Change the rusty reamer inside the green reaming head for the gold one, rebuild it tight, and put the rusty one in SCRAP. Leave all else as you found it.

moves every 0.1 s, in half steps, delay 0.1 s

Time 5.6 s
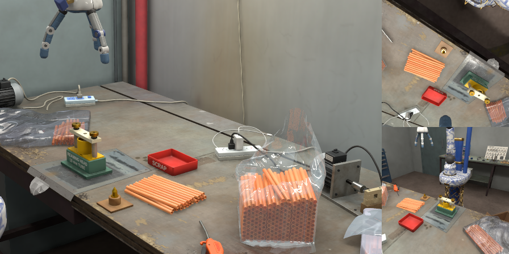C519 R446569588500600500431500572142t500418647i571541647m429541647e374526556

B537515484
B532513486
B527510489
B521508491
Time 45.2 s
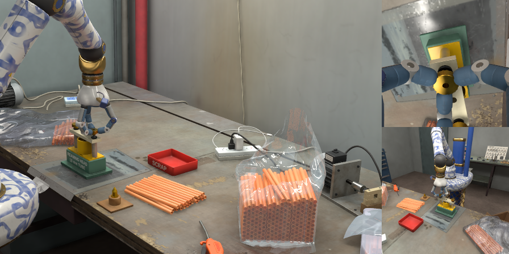C519 R436647672500600500400500503019t500482631i516509631m485508631e421542605

hold
R500500500m505499498
R500494500i494497496
R500482500
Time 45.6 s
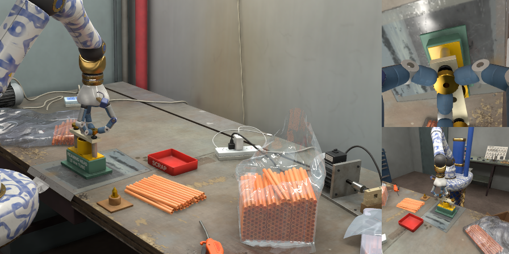C519 R436647672500600500400500504020t500482631i516509632m485508632e421542605

R500480500
R500488500
hold
hold
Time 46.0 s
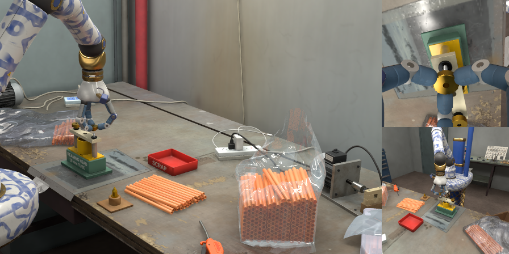C519 R436644672500600500400500504020t500482631i516509632m485508632e420541604

hold
R516498494500516500500
R535502485500534500500
R556522477500552500500
R569544473500562500500
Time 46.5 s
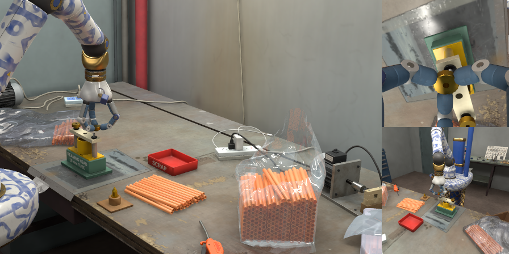C519 R439644671500600500401500515020t500482631i516509632m485508632e420541603

R563568475500558500500
R546584481500546500500t500504498i492498496m506497496
R525594489498526499500i491497495
R511596494499510497500t500504497m507497495
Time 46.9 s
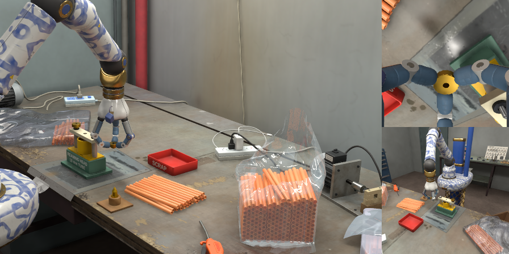C519 R452657666499600500415499553020t500482631i516509632m484508632e426547606

R503584497
R498566499
R498544499t500504498m508498496
R498526499
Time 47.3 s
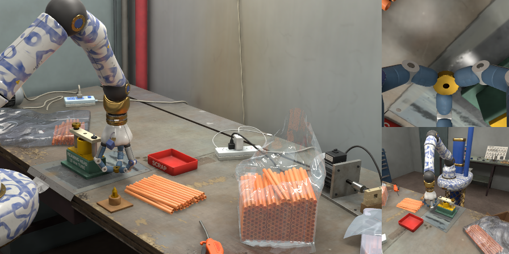C519 R453675665500600500417500556019t500482631i515510632m484507631e432555613

R500510500t500503499i493496496m506499497
R500502500t500502499i495497497m505499498
hold
hold
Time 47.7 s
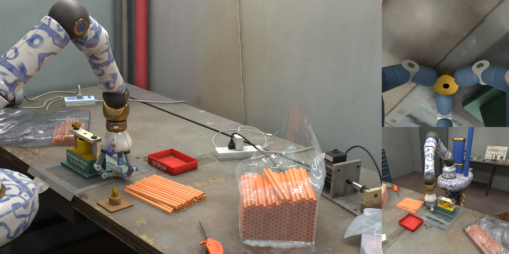C519 R453678666500600500417500556020t500482631i515510632m484508631e433557614

Rt500501500i497499499m503500499
Rt500501500i499500500m501500500
Rt500499500i501500500m499500500
Rt500498500i501501500m499501500
R500500500t500497500i502501500m498501500
Rt500497500i502501500m498502500
Rt500495500i505503500m495504500
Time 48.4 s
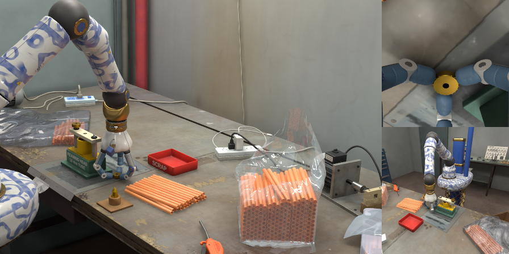C519 R453678666500600500417500556025t500479632i518511632m482509632e433557614

hold
Rt500496501
Rt500498501
hold
Rm499501500
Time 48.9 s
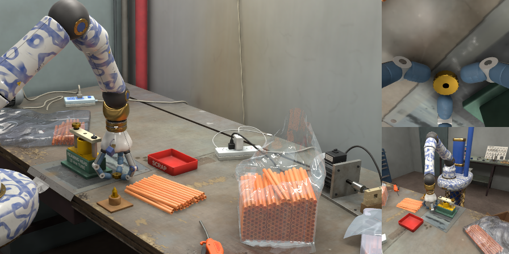C519 R453678666500600500417500556036t500474632i522514632m478512632e433557614

R500486500
R500462500
R500432500
R500408500
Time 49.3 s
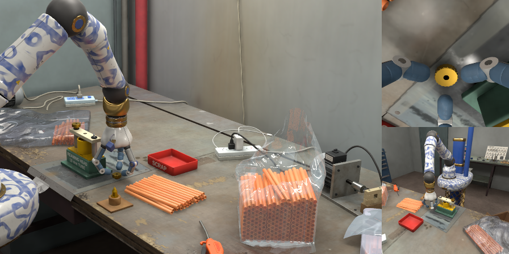C519 R453673665500600500417500556037t500474633i522514632m477513632e432555613

R499392502500506500500
R497386503499514502500
R490400509499538502500
R479426517499576502500
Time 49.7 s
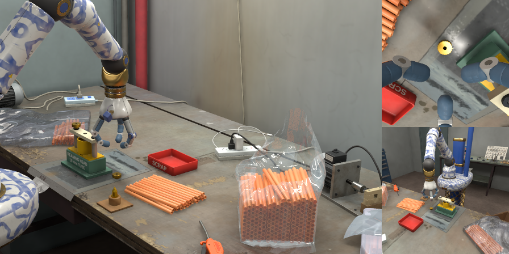C519 R453651666500600500422500562037t500474633i522514632m477513632e425545605

R470454524500604500500
R466472527500614500500e466490518
R467486525500616500500
R469492526499616502500
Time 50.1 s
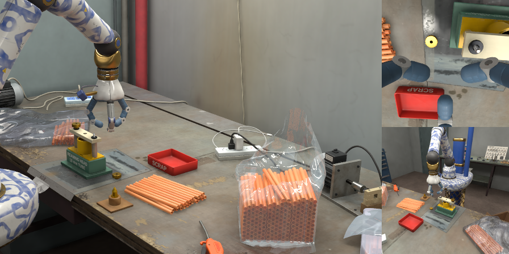C519 R446642671500600500484500599037t500474633i522514632m477513632e416540606

R466496527499616502500
R467498525498614499500
R467498525498614499500
R467496525500614500500
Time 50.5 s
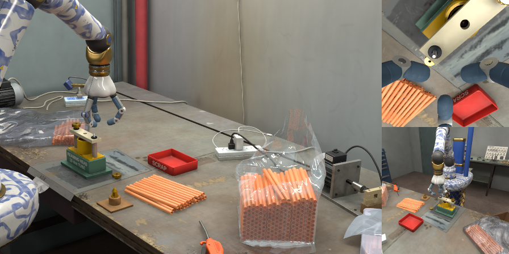C519 R440641676500600500562500578037t500474633i522514632m477513632e409540611

R467496525500614500500
R467496525501616498500
R467498525501616498500
R467498525500614500500
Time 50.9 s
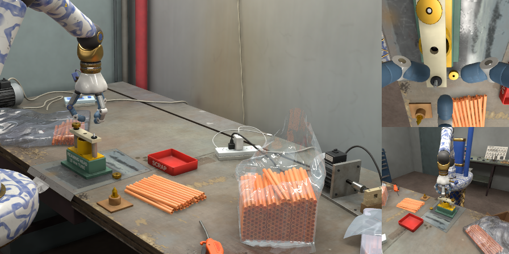C519 R433640681500600500600500506037t500474633i522514632m477513632e403540616

R467498525500616500500
R467498525500616500500
R467498525500614500500
R469500526500614500500
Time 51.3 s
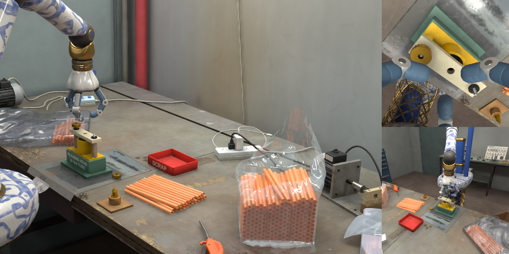C519 R426640687500600500571500430037t500474633i522514632m477513632e396541621

R471506522499602497500
R476514516499582497500
R486512511500552500500
R496506505502524501500
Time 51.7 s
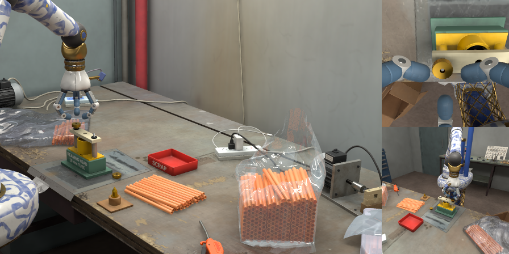C519 R420642691500600500512500401037t500474633i522514632m477513632e389543625

hold
hold
R500500500
hold
hold
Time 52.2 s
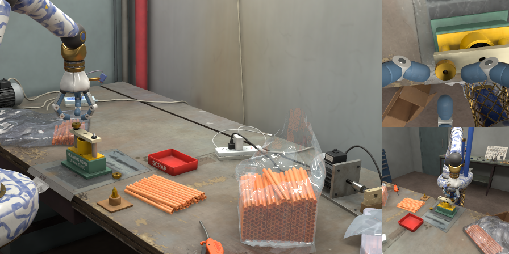C519 R420642691500600500507500400037t500474633i522514632m477513632e389543626

R500516500
R500530500
R501532498
R499524497
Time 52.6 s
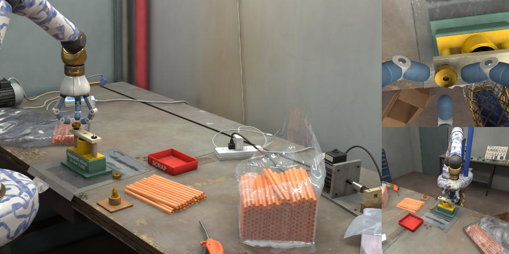C519 R420646691500600500507500400037t500474633i522514632m477513632e389544627

R498514499
hold
hold
hold
hold
